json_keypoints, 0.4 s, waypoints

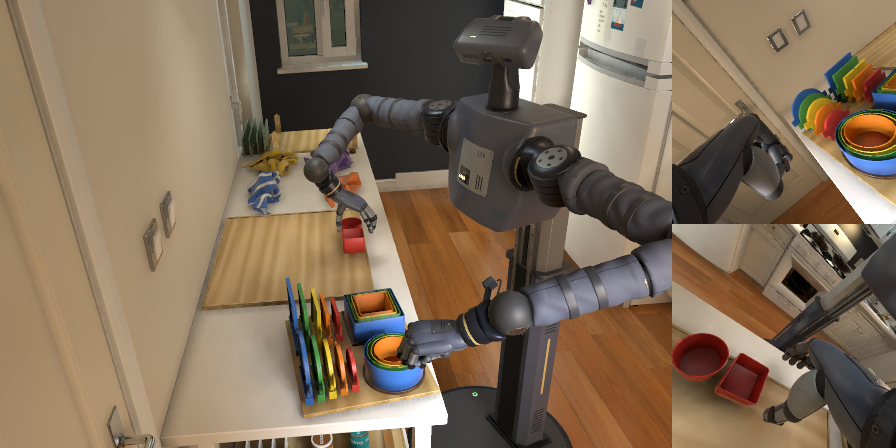R 298 -340 107, 1 1 -100, -92 39 0, 79, tips 15 0 125, 21 94 125, 4 94 125, -13 95 122, -27 96 107. L 480 343 173, 24 -25 -94, -81 48 -33, 0, tips 21 -44 80, 17 -47 124, 6 -43 75, -10 -40 66, -22 -38 60. Base. Camera 894 1074 894, -32 -84 -45, -92 38 -5
{"right": {"points": [297.2, -341.5, 227.2, 343.6, -359.5, 107.3, 252.5, -321.0, 107.0], "thumb": [14.9, 0.1, 124.8], "index": [20.9, 94.0, 125.2], "middle": [4.1, 93.9, 125.3], "ring": [-12.6, 94.6, 121.7], "little": [-27.3, 95.6, 106.7]}, "left": {"points": [451.7, 373.1, 285.6, 471.8, 348.2, 169.5, 488.1, 338.7, 176.1], "thumb": [21.3, -43.8, 80.3], "index": [17.4, -46.7, 124.1], "middle": [6.5, -43.4, 74.8], "ring": [-9.7, -40.4, 65.9], "little": [-22.5, -38.4, 60.0]}, "base": [0.0, 0.0, 0.000]}

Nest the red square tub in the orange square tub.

{"right": {"points": [288.5, -379.8, 225.2, 334.9, -396.0, 105.1, 241.6, -363.3, 105.3], "thumb": [15.0, -0.3, 124.8], "index": [20.9, 93.8, 125.0], "middle": [4.1, 93.7, 125.3], "ring": [-12.6, 94.4, 121.7], "little": [-27.4, 95.5, 106.8]}, "left": {"points": [451.8, 373.2, 285.3, 471.9, 348.4, 169.2, 488.2, 338.9, 175.8], "thumb": [21.2, -43.9, 80.3], "index": [16.9, -48.2, 124.6], "middle": [5.7, -43.4, 75.4], "ring": [-9.7, -40.4, 65.8], "little": [-22.4, -38.4, 59.9]}}
